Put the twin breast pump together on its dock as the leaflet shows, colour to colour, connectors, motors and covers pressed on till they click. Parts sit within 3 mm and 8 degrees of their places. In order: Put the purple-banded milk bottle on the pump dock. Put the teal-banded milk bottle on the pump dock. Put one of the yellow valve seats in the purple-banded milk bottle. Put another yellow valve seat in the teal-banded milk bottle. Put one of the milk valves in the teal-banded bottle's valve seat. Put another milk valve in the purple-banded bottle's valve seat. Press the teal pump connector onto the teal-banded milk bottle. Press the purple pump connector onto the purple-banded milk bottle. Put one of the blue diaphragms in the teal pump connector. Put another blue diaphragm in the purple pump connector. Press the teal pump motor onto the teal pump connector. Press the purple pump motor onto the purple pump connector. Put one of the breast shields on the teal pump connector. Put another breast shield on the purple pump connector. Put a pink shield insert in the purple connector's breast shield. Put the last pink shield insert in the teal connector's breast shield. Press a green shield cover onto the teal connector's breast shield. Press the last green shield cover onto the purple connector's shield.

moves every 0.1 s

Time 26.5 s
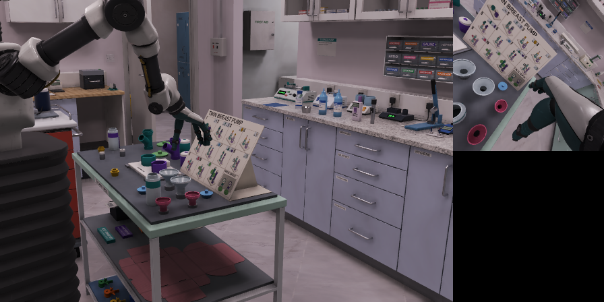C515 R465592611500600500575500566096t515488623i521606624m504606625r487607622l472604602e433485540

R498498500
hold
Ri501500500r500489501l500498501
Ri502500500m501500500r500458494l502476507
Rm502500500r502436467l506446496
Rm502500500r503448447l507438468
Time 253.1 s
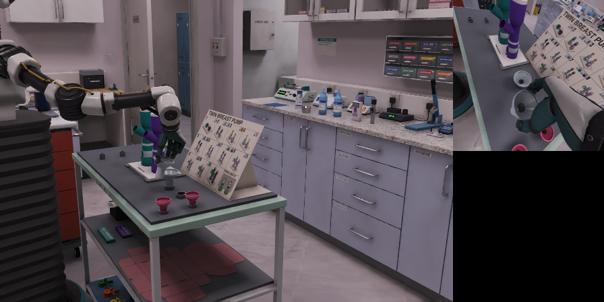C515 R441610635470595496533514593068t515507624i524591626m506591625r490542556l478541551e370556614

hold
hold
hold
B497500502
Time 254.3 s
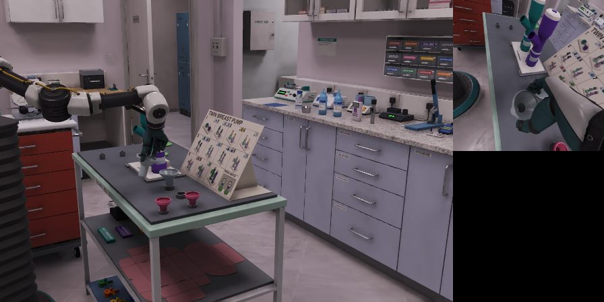C515 R423611641471595490513514598068t515507624i524591626m506591625r490543556l478541551e360556608

B441496547
B448496542
B458497533
B471499523
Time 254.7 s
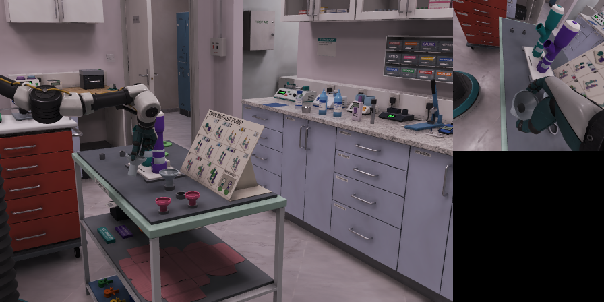C515 R414610643473595487502514599068t515507624i524591626m506591625r490543556l478541551e355556603

B485500512
hold
hold
hold
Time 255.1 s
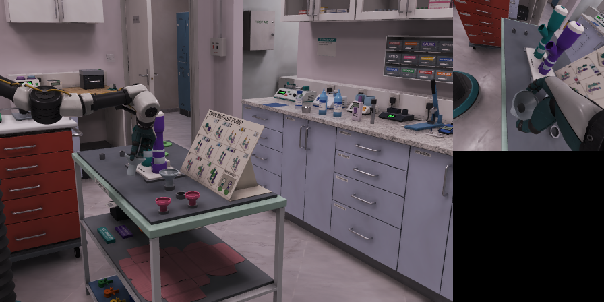C515 R413611646472595486501514599068t515507624i524591626m506591625r490543556l478541551e354556603

hold
hold
hold
hold
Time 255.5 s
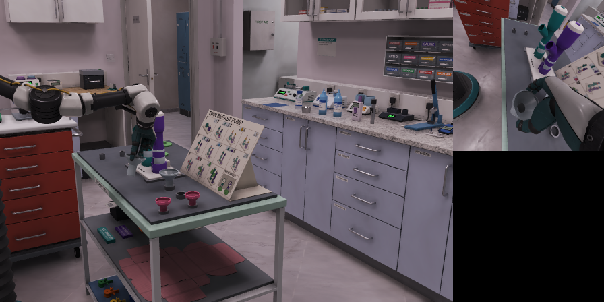C515 R413611644473595487501514599068t515507624i524591626m506591625r490543556l478541551e354556602

hold
hold
R497495511499498497500
R495490521498496493500
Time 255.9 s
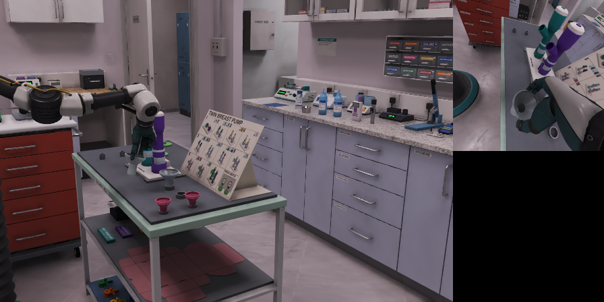C515 R413610647475596485500515599068t515507624i524591626m506591625r490543556l478541551e353556602

R491486531498494490500
R488485536499493488500
R484485542500492487500
R480484546502491486500
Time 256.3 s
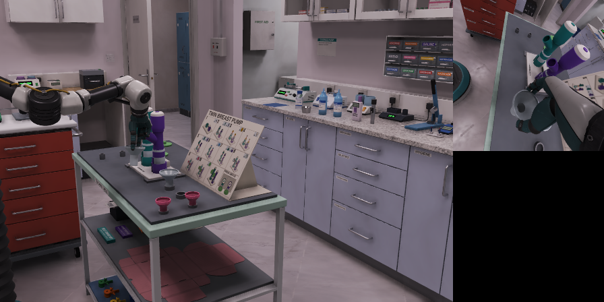C515 R409605662493598482492517598068t515507624i524591626m506591625r490543556l478541551e353557601

R475484548503490486500
R472484548505490487500
R470485547506491487500
R469484546508491487500
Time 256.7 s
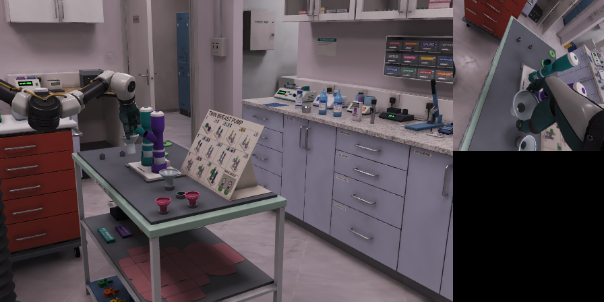C515 R399599682514598489482513598068t515507624i524591626m506591625r490543556l478541551e351562603

R468484544509491487500
R469483543511492488500
R471482543512494488500
R473480542513495487500
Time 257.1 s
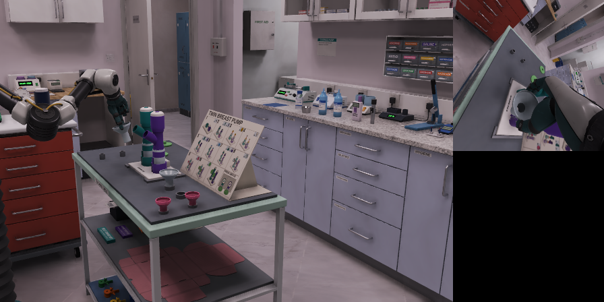C515 R388592700531595506474502596068t515507624i524591626m506591625r490543556l478541551e347572608

R476479539513496488500
R480479534512497489500
R484481529511498491500
R487482525510498492500
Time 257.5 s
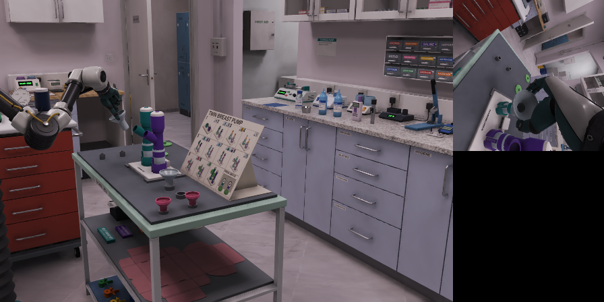C515 R382584714544587523469491595068t515507624i524591626m506591625r490543556l478541551e341582618

R490484521508499493500
R493488517507500494500
R498493513505500496500
R502498510
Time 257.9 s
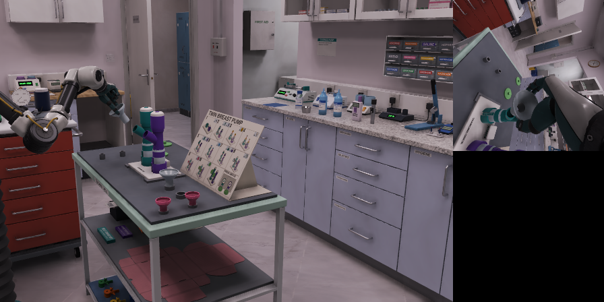C515 R380580720550581530468485594068t515507624i524591626m506591625r490543556l478541551e337588625

R502500506501500499500
Rt499518499i499492500r500501500l500501500
hold
hold
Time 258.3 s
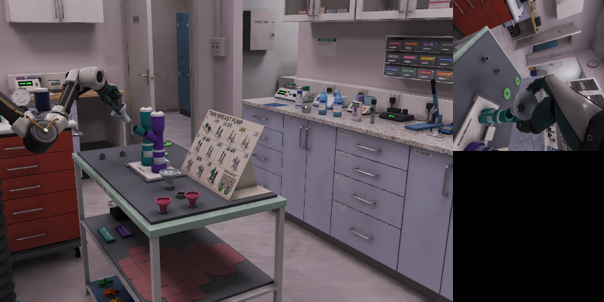C515 R381581721550581530468485594069t514507624i524590626m506591625r490543556l478542551e336588627

hold
hold
R499498500t502519499
R500498500
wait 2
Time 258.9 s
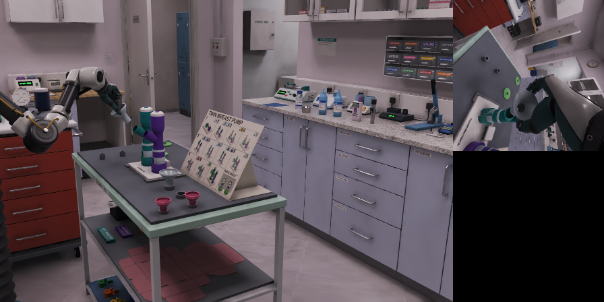C515 R381581721550581530468485594068t515507624i524590626m506591625r490543556l478542551e336588627

hold
R505509501501498500500
R512520502503497501500
R512521502
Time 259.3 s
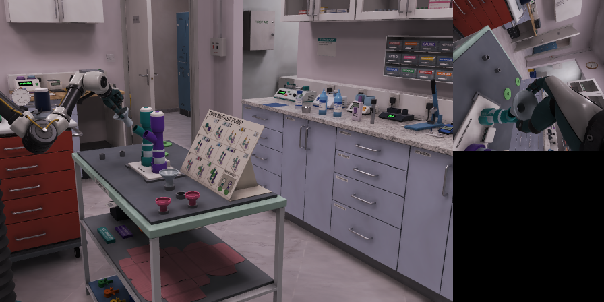C515 R385586722549581533466482592068t515507624i524590626m506591625r490543556l478542551e336588625

R508513503
R504505504
R503502504
R502499502
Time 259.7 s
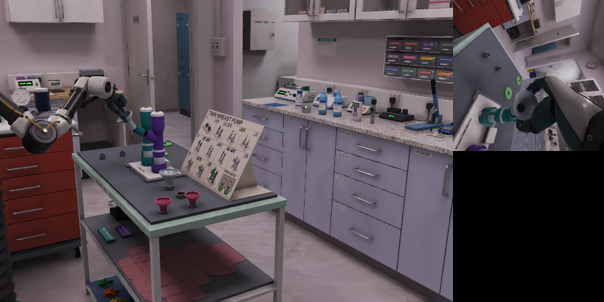C515 R387589723549581534466482592068t515507624i524590626m506591625r490543556l478542551e336589626

R501498501
R500497500501500498500
R498499500502500496500
R495502498504500493500
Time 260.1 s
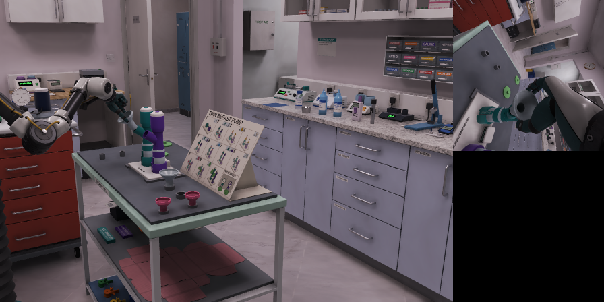C515 R387589724551578535465482592069t515507624i524590626m506591625r490543556l478542551e335589626

R493505497506500490500
R493507496507500488500
R493507497508500487500
R494508497508500487500
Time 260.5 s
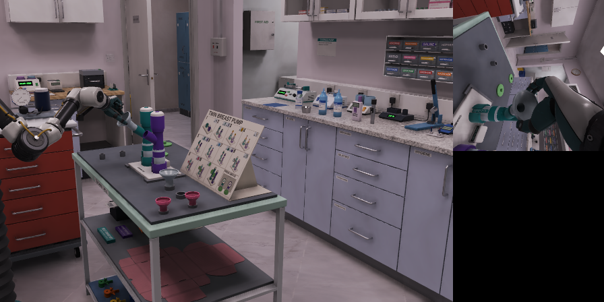C515 R386592723563565542462478590069t515507624i524590626m506591625r490543556l478542551e330593618

R494509498507500488500
R497507499504500493500
R500505501502500497500
R504504503
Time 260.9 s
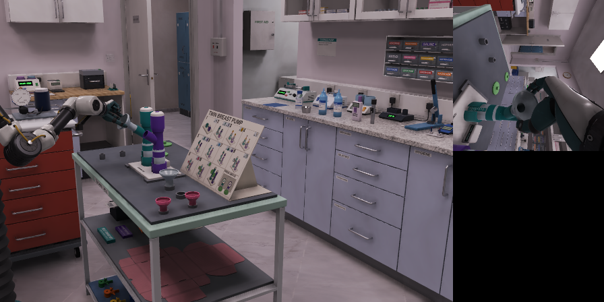C515 R385595722568557546460477589068t515507624i524590626m506591625r490543556l478542551e325596615

R506506505
R507505506
R507505505
hold
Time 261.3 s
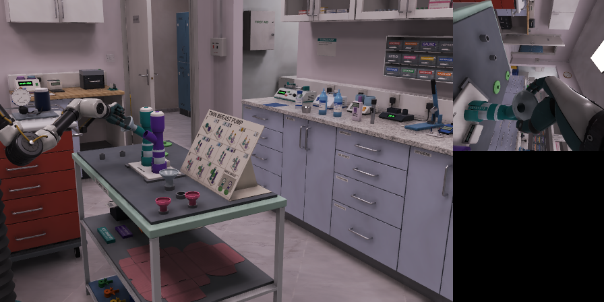C515 R389598724568557546460477589068t515507624i524590626m506591625r490543556l478542551e325597618

R500500501
hold
R499499501
hold
Rt501509500i500496500m500495500
